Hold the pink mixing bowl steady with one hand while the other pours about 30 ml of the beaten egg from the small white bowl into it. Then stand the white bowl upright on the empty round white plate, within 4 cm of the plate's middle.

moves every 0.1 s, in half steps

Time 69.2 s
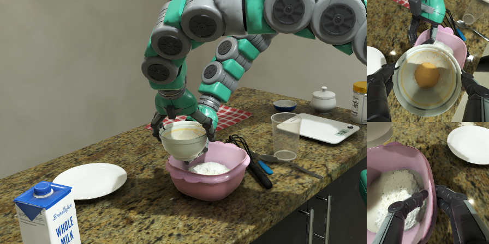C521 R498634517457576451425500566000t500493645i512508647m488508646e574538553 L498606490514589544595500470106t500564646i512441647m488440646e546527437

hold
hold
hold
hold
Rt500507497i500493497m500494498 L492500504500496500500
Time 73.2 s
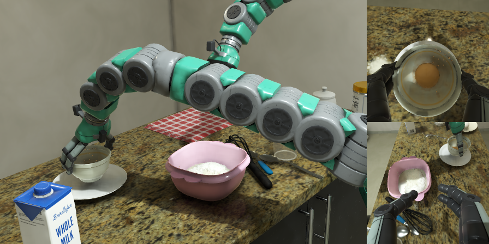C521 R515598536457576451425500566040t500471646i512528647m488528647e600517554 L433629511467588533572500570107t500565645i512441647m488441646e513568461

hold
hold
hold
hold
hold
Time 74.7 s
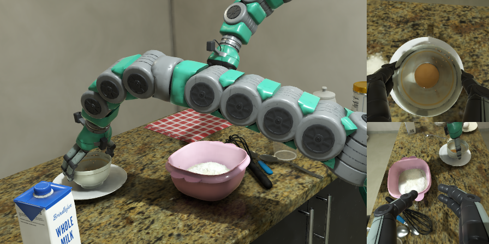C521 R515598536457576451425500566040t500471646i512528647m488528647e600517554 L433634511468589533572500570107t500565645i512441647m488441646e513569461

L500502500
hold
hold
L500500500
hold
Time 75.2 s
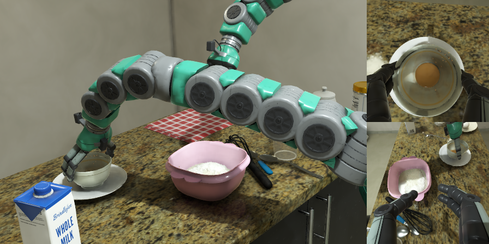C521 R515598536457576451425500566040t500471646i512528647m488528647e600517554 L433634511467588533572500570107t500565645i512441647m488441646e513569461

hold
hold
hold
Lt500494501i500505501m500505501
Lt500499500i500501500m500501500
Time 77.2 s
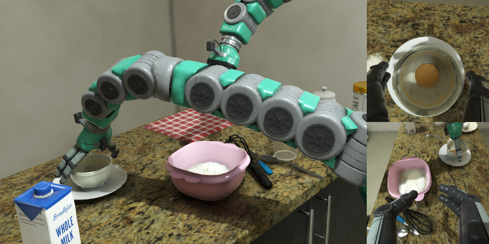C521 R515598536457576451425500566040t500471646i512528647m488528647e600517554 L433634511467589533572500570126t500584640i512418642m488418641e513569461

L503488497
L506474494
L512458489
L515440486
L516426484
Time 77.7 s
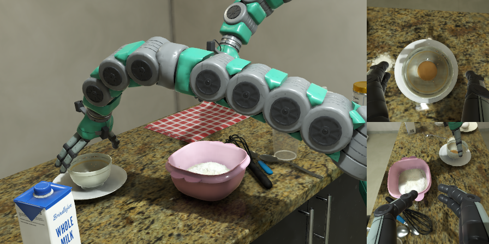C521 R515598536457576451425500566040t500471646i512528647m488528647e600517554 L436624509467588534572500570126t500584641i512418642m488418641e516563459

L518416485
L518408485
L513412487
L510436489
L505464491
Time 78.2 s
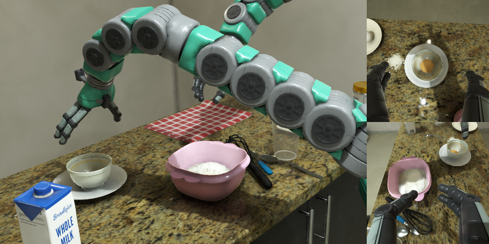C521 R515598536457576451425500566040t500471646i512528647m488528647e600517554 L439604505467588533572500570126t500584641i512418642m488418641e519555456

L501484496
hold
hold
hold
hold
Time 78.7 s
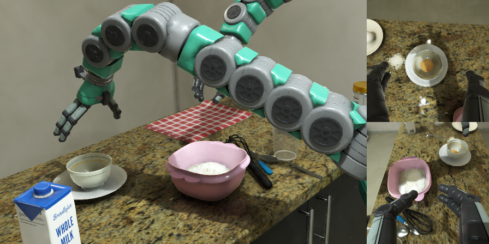C521 R515598536457576451425500566040t500471646i512528647m488528647e600517554 L439603505467588533572500570126t500584641i512418642m488418641e518555456

hold
hold
hold
hold
hold
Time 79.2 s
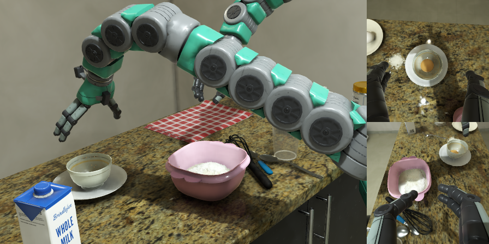C521 R515598536457576451425500566040t500471646i512528647m488528647e600517554 L439603505467588533572500570126t500584641i512418642m488418641e518555456

hold
hold
hold
hold
hold
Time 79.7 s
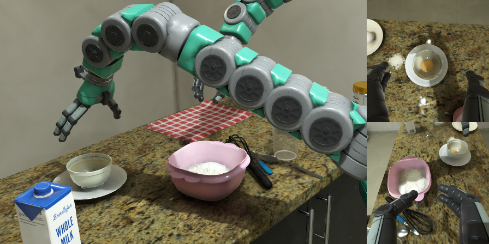C521 R515598536457576451425500566040t500471646i512528647m488528647e600517554 L439603505467588533572500570126t500584641i512418642m488418641e518555456

hold
hold
hold
hold
hold
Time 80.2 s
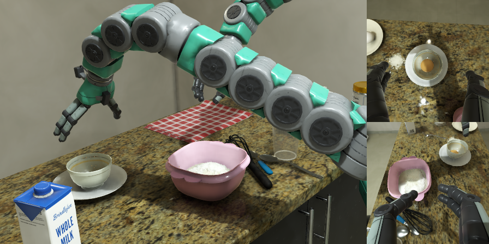C521 R515598536457576451425500566040t500471646i512528647m488528647e600517554 L439603505467588533572500570126t500584641i512418642m488418641e518555456

hold
hold
hold
hold
hold
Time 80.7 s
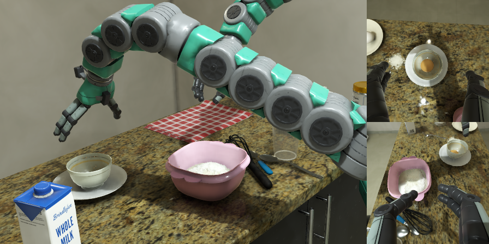C521 R515598536457576451425500566040t500471646i512528647m488528647e600517554 L439603505467588533572500570126t500584641i512418642m488418641e518555456

hold
hold
hold
hold
hold
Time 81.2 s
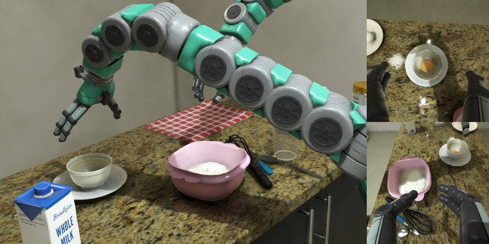C521 R515598536457576451425500566040t500471646i512528647m488528647e600517554 L439603505467588533572500570126t500584641i512418642m488418641e518555456

done
